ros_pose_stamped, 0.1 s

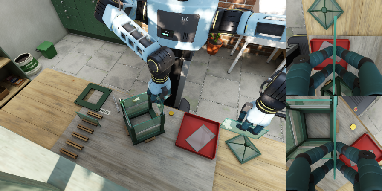R 469 25 264, -6 -2 -100, -69 73 3, 0, tips 19 -5 130, 19 7 131, -19 6 130, -19 -6 130. L 486 366 260, 0 0 -100, 100 -4 0, 0, tips 19 6 130, 19 -6 130, -19 -6 131, -19 6 131. Camera 846 125 810, -54 -25 -80, -35 93 -5
right_pose: {position: {x: 0.4685, y: 0.0248, z: 0.2636}, orientation: {x: 0.369, y: -0.929, z: -0.002, w: 0.031}}
right_gripper: {position: 0.0000}
right_thumb: {thumb_x: 0.0188, thumb_y: -0.0054, thumb_z: 0.1301}
right_index: {index_x: 0.0186, index_y: 0.0070, index_z: 0.1305}
right_middle: {middle_x: -0.0186, middle_y: 0.0064, middle_z: 0.1305}
right_ring: {ring_x: -0.0186, ring_y: -0.0060, ring_z: 0.1301}
left_pose: {position: {x: 0.4855, y: 0.3656, z: 0.2598}, orientation: {x: 0.720, y: 0.694, z: 0.000, w: 0.001}}
left_gripper: {position: 0.0000}
left_thumb: {thumb_x: 0.0187, thumb_y: 0.0063, thumb_z: 0.1301}
left_index: {index_x: 0.0186, index_y: -0.0060, index_z: 0.1299}
left_middle: {middle_x: -0.0186, middle_y: -0.0064, middle_z: 0.1307}
left_ring: {ring_x: -0.0186, ring_y: 0.0059, ring_z: 0.1310}

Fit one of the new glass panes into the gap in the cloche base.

right_pose: {position: {x: 0.4664, y: 0.0227, z: 0.2626}, orientation: {x: 0.369, y: -0.929, z: -0.009, w: 0.014}}
right_gripper: {position: 0.0005}
right_thumb: {thumb_x: 0.0188, thumb_y: 0.0177, thumb_z: 0.1156}
right_index: {index_x: 0.0186, index_y: -0.0270, index_z: 0.1049}
right_middle: {middle_x: -0.0186, middle_y: -0.0282, middle_z: 0.1048}
right_ring: {ring_x: -0.0186, ring_y: 0.0261, ring_z: 0.1061}
left_pose: {position: {x: 0.4854, y: 0.3652, z: 0.2602}, orientation: {x: 0.720, y: 0.694, z: 0.001, w: 0.001}}
left_thumb: {thumb_x: 0.0184, thumb_y: -0.0137, thumb_z: 0.1190}
left_index: {index_x: 0.0186, index_y: 0.0278, index_z: 0.1021}
left_middle: {middle_x: -0.0196, middle_y: 0.0286, middle_z: 0.1047}
left_ring: {ring_x: -0.0186, ring_y: -0.0310, ring_z: 0.1011}
